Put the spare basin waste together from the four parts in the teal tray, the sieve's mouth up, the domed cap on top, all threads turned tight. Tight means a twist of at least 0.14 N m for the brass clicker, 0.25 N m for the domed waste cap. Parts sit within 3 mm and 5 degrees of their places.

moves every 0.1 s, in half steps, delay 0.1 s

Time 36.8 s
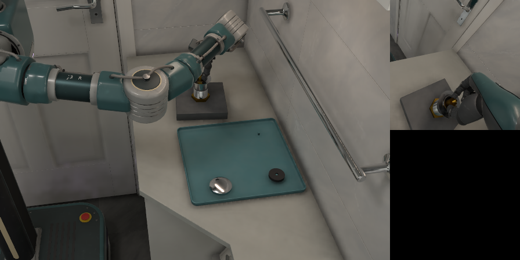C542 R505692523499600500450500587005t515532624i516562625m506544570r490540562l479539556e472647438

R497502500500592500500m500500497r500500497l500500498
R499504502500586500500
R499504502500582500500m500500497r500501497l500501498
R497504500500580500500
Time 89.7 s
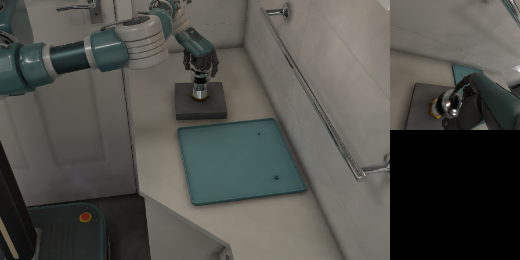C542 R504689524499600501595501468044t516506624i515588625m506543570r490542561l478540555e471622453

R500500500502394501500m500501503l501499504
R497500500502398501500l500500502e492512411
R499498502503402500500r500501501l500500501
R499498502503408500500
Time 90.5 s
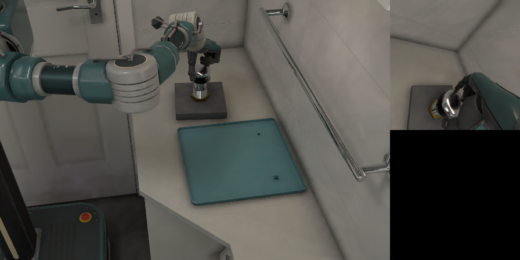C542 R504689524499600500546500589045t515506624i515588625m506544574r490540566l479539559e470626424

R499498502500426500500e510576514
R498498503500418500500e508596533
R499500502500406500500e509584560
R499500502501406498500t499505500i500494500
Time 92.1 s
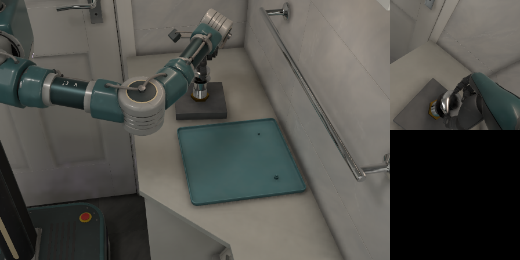C542 R505688524500600500492500600034t514512624i515579625m506544568r490540561l479540555e472646430

R497502500500586500500t502508500i500492500m500500497r500501497l500501498
R497502500500584500500t502507500m500500497l500501498
R497502500500584500500m500501498
R497504500498588499500t502506500i501492499r499502499l500501499
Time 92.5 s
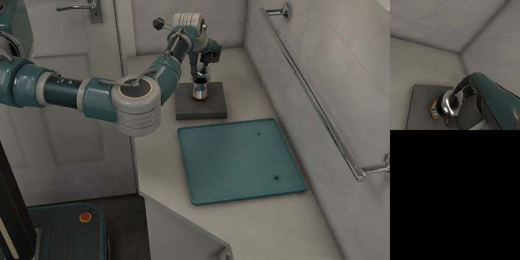C542 R504688524499600501553500585034t514513624i514580626m506544564r490541557l479541552e470640423

R497504500498596499500
R497504500498602499500t502507500i501489499
R497502500497604500500t502508499
R497502500497606500500
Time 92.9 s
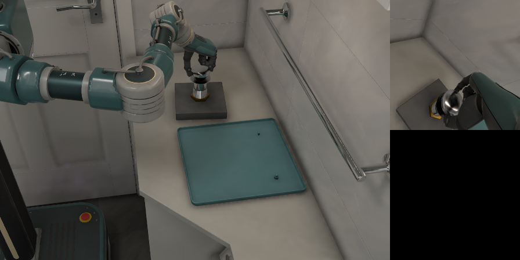C542 R504688524499600502596500529035t515513624i515581625m506545563r490542557l478542551e472637430

R496502502497608500500r500501499
R496502502497608500500
R496502502497608500500
R496500502497608500500t502507500i501492499
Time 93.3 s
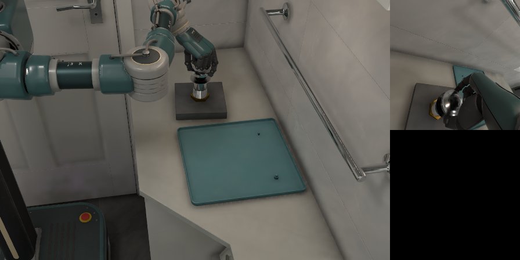C542 R505688524499600503587502451035t515512624i515580625m506545563r490543556l478542551e473639449

R496500502497608500500
R495498504497604500500r500499501
R497496505499592502500t501507500m500500501e473440579
R498496503500572500500t501505500i500493500
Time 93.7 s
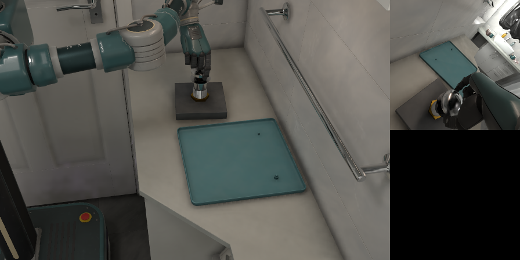C542 R504689524500600501528501404035t515513624i515581625m506545563r490543557l478542551e470633469

R498496503500540500500t500501500i500497500m500500499r500501499
R496498502499508502500t500498500i500499500m500500499
R494500501499472502500t500497500i501500500
R496500499500440500500t500497500i500501500e513494460
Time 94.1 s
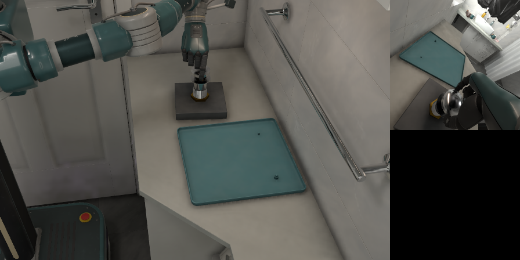C542 R504689524500600501507501400036t515512624i515582625m506545563r490543556l478542551e467629476

R498498499500416500500t500497500i500501500
R500500500500400500500t500495500i500504500m500499502r500499502l500499501
R498500499500394500500m500499506
R497500498500394500500m500498507r500498506l501498505
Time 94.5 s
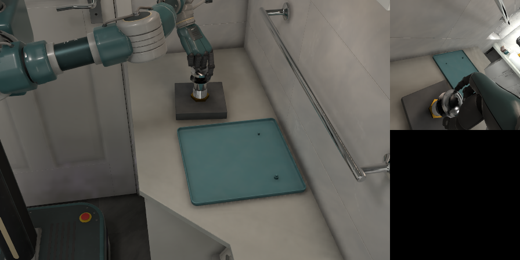C542 R504689524500600501567501426042t515508624i515586625m506544564r490542557l478541552e470625465

R498500499500394500500m500500506r500499504l501499504
R497500500500394500500m500500505
R497500500502394501500r500500502l500500502e498502403
R499500502502396501500m500500502
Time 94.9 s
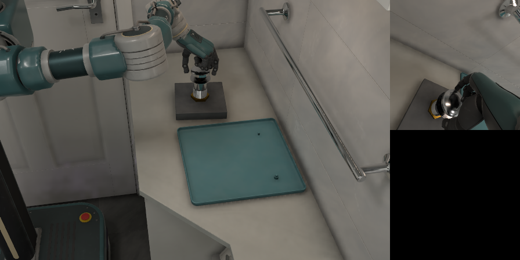C542 R504689524499600500600501498045t515506624i515587625m506543573r490541562l479540556e472623445

R499500502500400500500t500501500r500500502l500500502e491510420
R499500502502402501500r500500502l500500502
R499498502502412501500r500500502
R502500501502422501500m500500501e494520467
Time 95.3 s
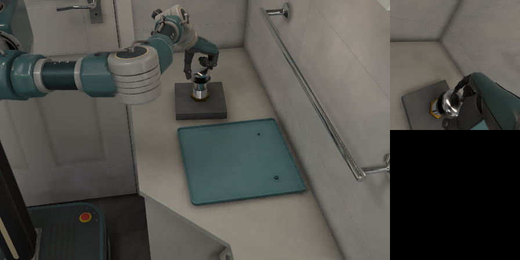C542 R504689524499600500569501572044t515506624i515587625m506543574r490541565l478539559e470626425

R500500503502426501500r500499501l501500501
R499498502502426501500
R498498503502426501500e507560507
R498498503502424501500
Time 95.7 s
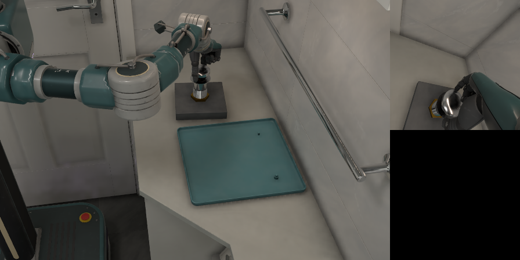C542 R504689524500600500527500596044t515506624i515587625m506543575r490540566l479539560e470630423

R498500503500412500500e510590549
R499500502501404498500t500502500i500496500
R497502500500412500500t500504500i500494500
R497496500500428500500t500504500
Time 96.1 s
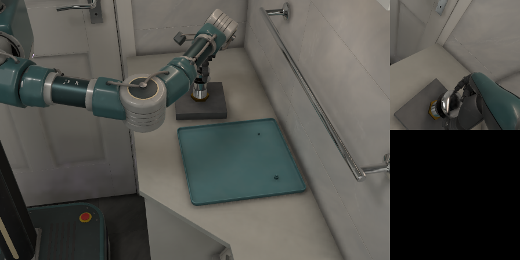C542 R505689524499600501463499593042t515507624i515585625m506543575r490540566l479539560e472646432

R496498502498458499500t500504500i500495500
R497500500498484499500t500504500i500497500
Rt500502500m500500499
Rt501506500i501493500m500500498r500500498l500500498
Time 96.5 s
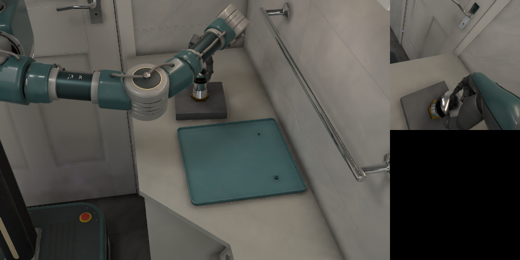C542 R504689524499600501440499580036t515511624i515581625m506543574r490540566l479539560e473646442

R498500503500506500500t501508499i501490499m500500497r500500497
R499500502500530500500m500500497r500500497l501500497
R497500500498558499500t500511499i500489499m500500497r500500497
R497500500498580499500m500500497r500500497l501500498
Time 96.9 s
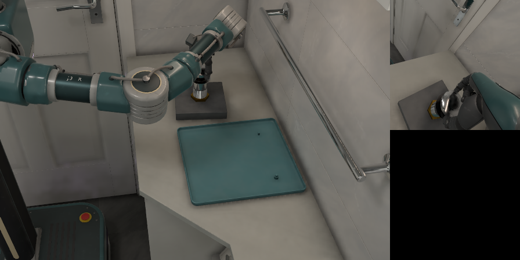C542 R504689524500600500459500591035t515511624i515579625m506543571r490540562l479539557e472647436

R497502500500592500500i501489499m500500497r500500497l500500498e490486431
R497502500500592500500t501510500i501490499m500500497r500500497l500500498
R497502500500588500500t502509500m500500497l500500498
R497502500500584500500i501490499m500500497r500501497l500501498
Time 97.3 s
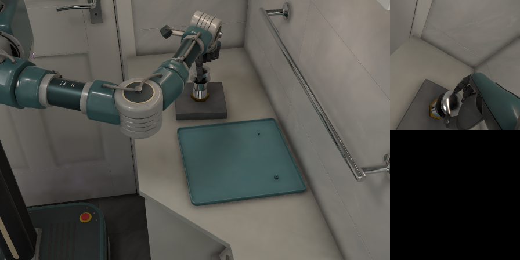C542 R504689524499600500517500599035t514512624i515580625m506543567r490540559l479539554e471644426

R497504500500584500500m500500497l500501498
R497504500498586499500m500501498l500501498
R497504500498592499500
R497504500498598499500i500488499m500501499r499501499l500501499
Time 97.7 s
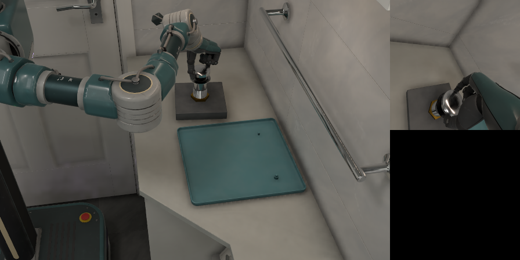C542 R504688524499600501572500569035t514512624i515580625m506544564r490541557l479541552e470638424

R497502500498604499500t502509499
R497502500497608500500i501488499r500502499
R497502500497608500500
R496502502498608499500i501489499e505504599
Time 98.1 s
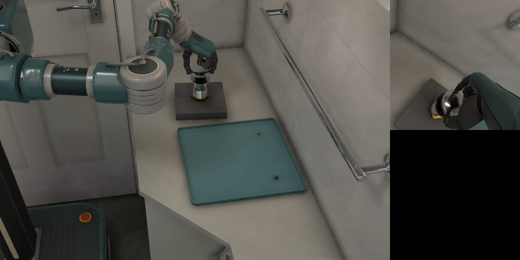C542 R505689524499600502600501499035t515512624i515580625m506545563r490542556l478542551e473637437

R496502502497608500500
R496502502497608500500t501508500i501490499
R496500502497608500500
R495500504497608500500i501491499
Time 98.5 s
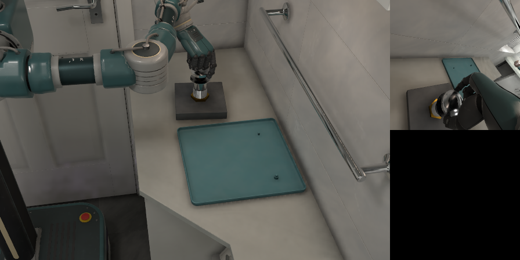C542 R505689524499600502568502427035t515512624i515580625m506545563r490543556l478542551e472640457

R495498504498598499500i501490499e476434586
R497498505500582500500t502509499
R498498503502556501500t501504500i500494500
R496498502500526500500t500499500i500499500
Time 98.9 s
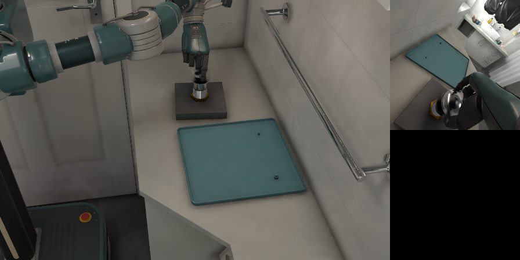C542 R504689524500600501509501400035t515513624i515581625m506545563r490543556l478542551e468630474

R496498502500490500500t500498500i500499500
R496500502500456500500t500497500i500501500
R497500500500426500500t500497500i500501500e516498450
R498500499500406500500t500496500i500502500
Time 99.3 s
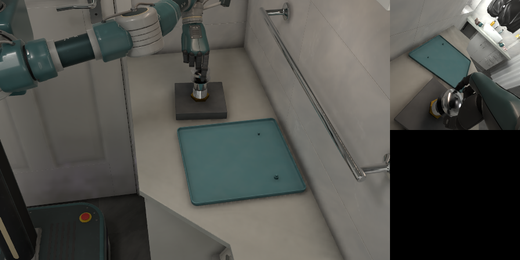C542 R504689524500600501525501403038t515511625i515583625m506545563r490543556l478542551e468628474

R498500499500396500500t500496500i500504500m500499504r500498503l501498502e513470426
R498500499500394500500m500498507r500498506l501498506
R498500499500394500500i500502500m500499507r500498506l500499504
R498500499500394500500m500500506r500500502l500499503
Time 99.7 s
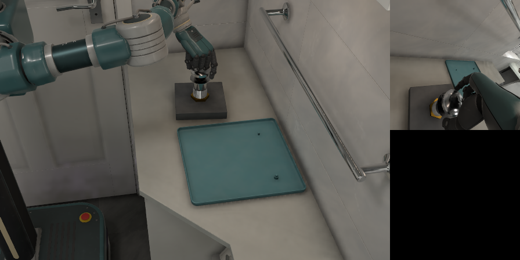C542 R504689524499600501586501450044t515506625i515587625m506543568r490541560l479540555e471623458

R498500499500394500500m500501504r500500502l500500502
R497500500500394500500r500500502
R497500500500398500500m500500502r500499503l500500502e492510414
R499500502502400501500m500500501r500500502l500500502
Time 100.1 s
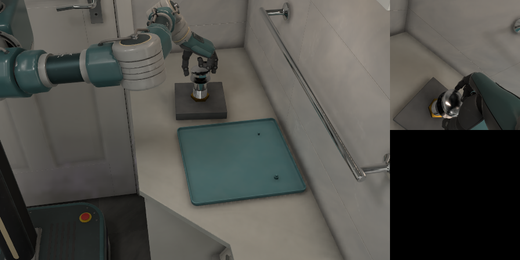C542 R504689524499600500596501527045t515506625i515587625m506544573r490540563l479539557e472623437

R500500503502406501500r500500502e490514441
R502500501502418501500
R500498503502426501500
R499498502502426501500
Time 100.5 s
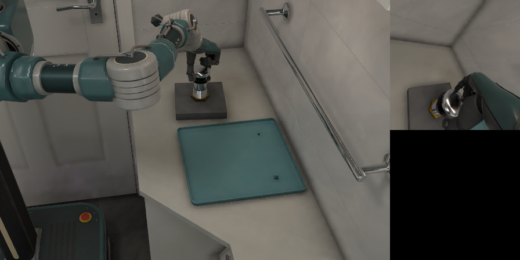C542 R504689524500600499558501581045t515506625i515587625m506544574r491540566l478539559e470625425

R499498502502426501500
R498498503502426501500e508570513
R498498503500418500500e509596536
R499500502500406500500
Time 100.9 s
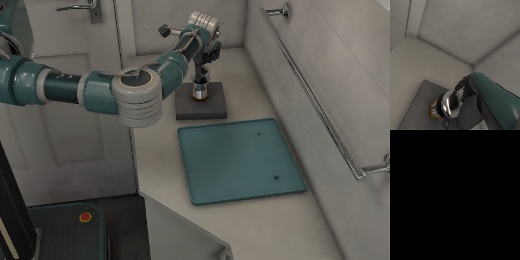C542 R504688524500600500498500600045t515506625i515587625m506544574r491540566l478539559e471642427

R497502500501406498500t500504500i500495500
R496498502501418498500
R497498500500442500500i500495500
R499498502498474499500t500503500i500496500
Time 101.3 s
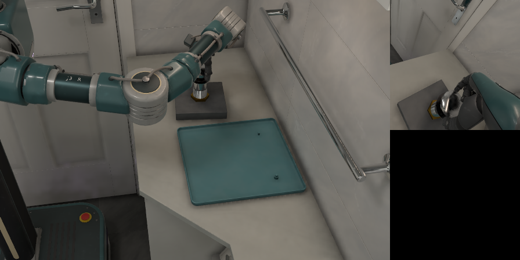C542 R504689524499600501443499582039t515509625i515583625m506544574r491540566l478539559e473646441

R497500500498494499500t500503500
Rt501500500
Rt501504500i501495500m500500499r500500499l501500499
R499500502498516499500t501509499i501490499m500500497r500500497l501500497
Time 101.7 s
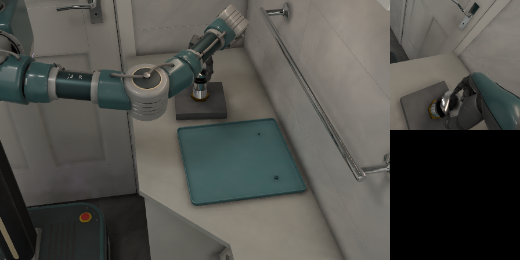C542 R504689524500600501440499580037t515510625i515581625m506544574r491540566l478539559e473646442

R499500502498544499500
R497500500500570500500t501511499i501489499m500500497r500500497l500500497
R498502499500586500500t501511499m500500497r500500497l500500498
R497502500500592500500m500500497l500501498e489482436
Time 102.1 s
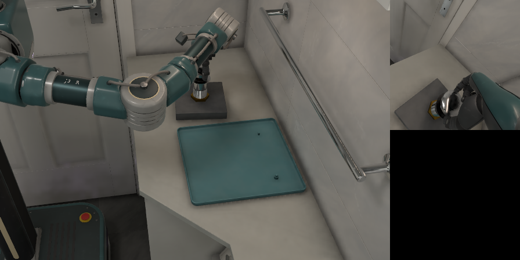C542 R505689524500600500474500597035t514512624i515579625m506544571r491540562l479539556e472647434

R497502500500590500500t502509500i500490499m500500497r499500497l501501498
R497502500500586500500t502507500i500491499m500500497l500501498
R497502500500584500500i500492499m500500497r500501498l500501498
R497502500498586499500t503506500m500500497
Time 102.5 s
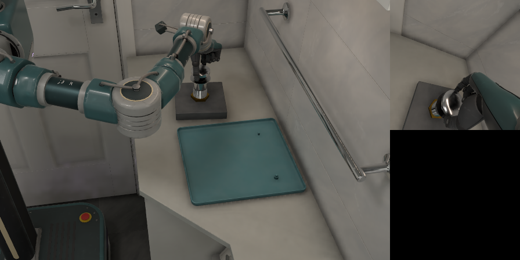C542 R505689524499600501546500589035t514512624i515580625m506544566r490540559l479541553e470640423

R497502500498588499500m500501498
R497502500498594499500i501490499r499501499
R497504500498602499500t502507499
R496502502498606499500i501489499m500500499l500500499
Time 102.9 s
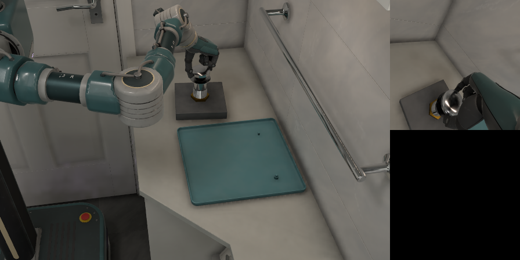C542 R505689524499600501588501547035t515512624i515580625m506545564r490541558l479541552e471637427

R496502502497606500500t501508499r500501499
R496502502497608500500
R496500502497608500500t501507500i501490499r500501499
R496500502497608500500
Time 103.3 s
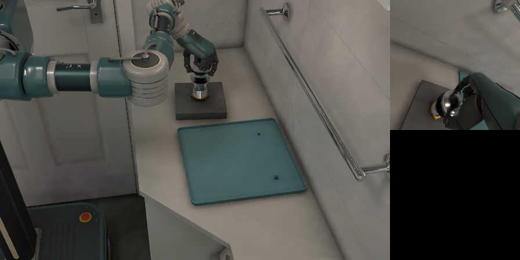C542 R505689524499600502592502460035t515512624i515579625m506545563r490542557l478541551e473639450

R494500501497608500500i500491499
R496500502497608500500m500500501
R495498504498604499500
R495496504500590500500i501491500e476438576
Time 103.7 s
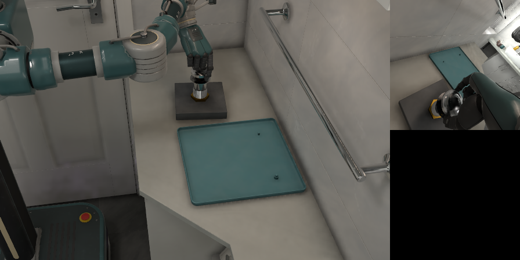C542 R505689524499600501544501410035t515512624i514579625m506544564r490543556l478541551e471637464

R498496503500570500500t501505500i501494500
R498496503500540500500t500501500i500498500
R496498502500510503500t500499500i500500499
R497500500499476502500t500498500
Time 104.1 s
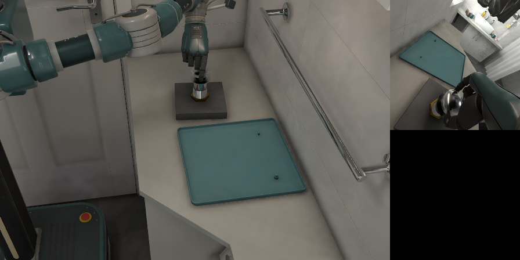C542 R504689524500600501503501400036t515512624i514581625m506545564r490543556l478541551e467629476

R497500500500446500500t500497500i500501500e510492468
R496498499500424500500t500496500i500501500e517498446
R498498499500410500500t500494500i500505501m500499502r500499502l500499502e515482437
R498500499500406500500t500496500m500499505
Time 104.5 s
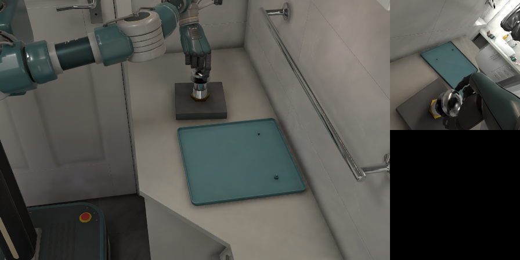C542 R504689524499600501546501411040t515509624i514584625m506544564r490542556l478541551e469628469

R498500499500406500500t500498500i501503500m500499507r500498506l501499505
R498502499500404500500m500500506r500499504
R498500499500404500500m500500505l500500502
R497500500500406500500r500500502l500500502
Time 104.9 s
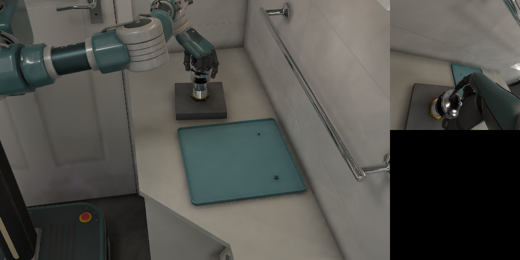C542 R504689524499600500594501465045t515506624i515587625m506543572r490541562l479540556e472623453

R497500500502406501500r500500502e497500414
R497500500502406501500r500500502
R499498502502406501500r500500502l500500502e492512425
R499500502502408501500r500500502
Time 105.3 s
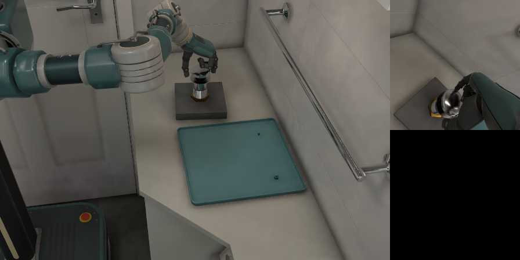C542 R504689524499600500594501535045t515506624i515587625m506543574r490540564l478540558e471623435

R499500502503414500500e492516453
R500500503503424500500l501499501
R500498503502436501500
R500498503502460501500
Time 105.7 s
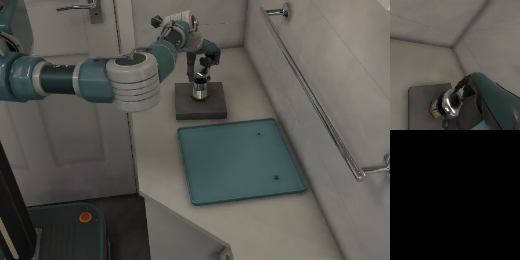C542 R504689524500600500556500583045t515506624i515587625m506543574r490540566l479539560e470626424

hold
hold
R497500500
hold
hold
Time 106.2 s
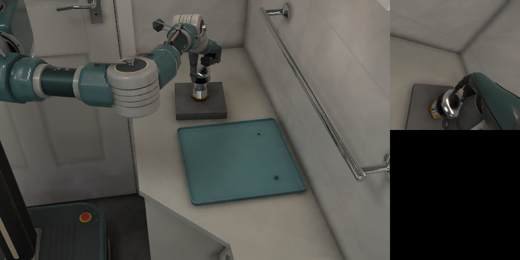C542 R504689524499600501546500589045t515506624i515587625m506543574r490540566l479539560e470628423

hold
R497502500
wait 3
R498494503t500504500i500494500
R499492504498502499500
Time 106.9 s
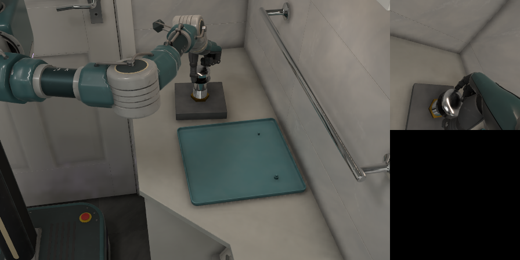C542 R504689524499600501546500589045t515506624i515587625m506543574r490540566l479539560e470629423

R499494504t500504500i500494500
R498498503500502500500t500504500i500494500
R497498500500504500500t500504500
R497498500500508500500t500504500i500500501
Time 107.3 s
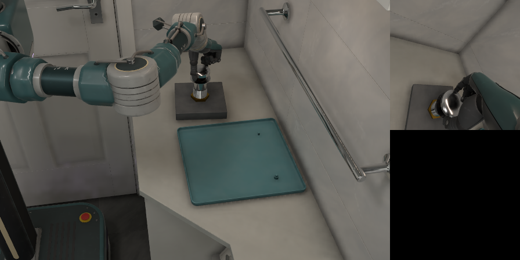C542 R505688524500600500547500588037t515510624i515581625m506543574r490540566l479539560e470628424

R497498500500526500500t501509499i501489499m500500499r500500499l500500499
R497500500500546500500t502520497i502477496m500500497r500500497l500500497
R496500502500556500500t503529495i503468492l501500497e502478521
R497498500498558499500m500500497r500500497
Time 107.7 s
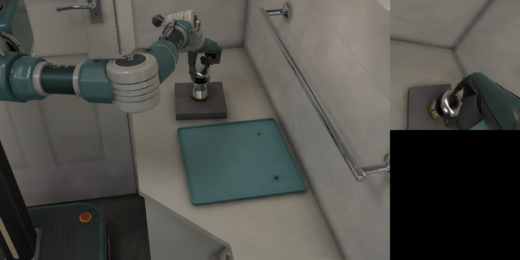C542 R505688524499600500563500577034t514513624i515580626m506543573r490540565l479539559e470626425

R497498500498552499500t503530494i503467492m500500497r500500497l501501497
R497498500500546500500i504467491m500500497
R497498500500542500500m500500497r500500497l500500498
R497498500498542499500m500500497r500501497l500500498e504492532
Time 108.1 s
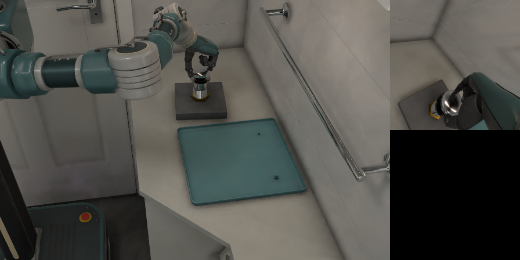C542 R505688524499600501588501547033t514513624i514579625m506543569r490540561l479540555e471623430

R496498502498542499500
R496498502498542499500i503468491m500500497r500501498l500501498
R497498500500542500500e502492538
R497498500500542500500t505530493m500501498r500501498
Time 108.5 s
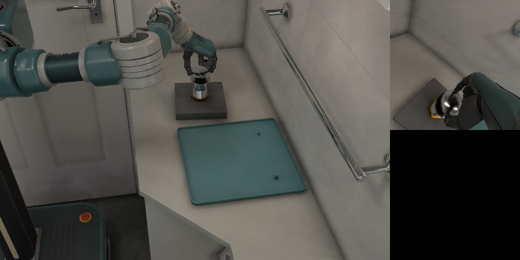C542 R505688524499600500598501518033t513513624i516579625m506543565r490541558l479540553e471622437

R497498500498544499500
R496498502498544499500m500501499r499501499l500501499
R496498502500542500500
R496498502500540500500
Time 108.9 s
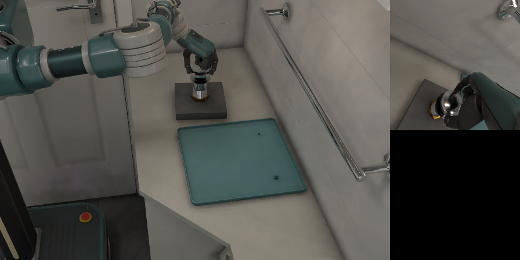C542 R505689524499600501599501485033t513513624i515579625m506544563r490542556l479541552e472621445

R496496502500530500500
R497496500498520499500
R497496500498516499500t509530494r500501499
R497498500500498500500
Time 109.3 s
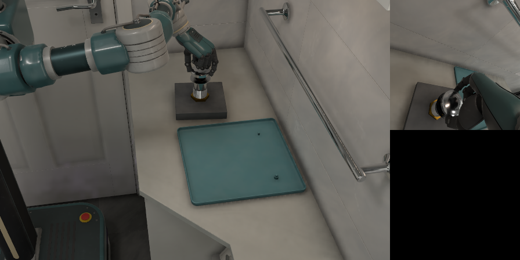C542 R505689524500600501593501462034t511513624i516579625m506545563r490542556l478541551e471622452

hold
hold
hold
hold
R498498503500506500500
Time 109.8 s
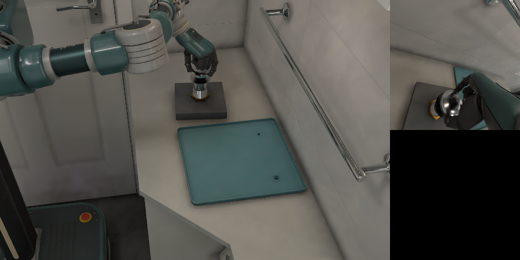C542 R504689524499600501594501465034t513513624i515578625m506545563r490543556l478541551e472622450

R497498505500514500500
R497498505500516500500t508531493i503469492
R498498503500518500500
R498498503500520500500
